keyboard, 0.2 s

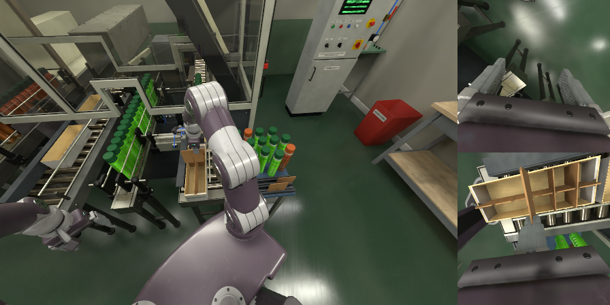R -170 627 499, -8 100 -1, -10 0 99, 2. L -482 598 105, 0 100 0, -71 0 -71, 94. Base. Head -45 52. Camera 907, 0 79 61, 100 0 0

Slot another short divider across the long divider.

R> x2
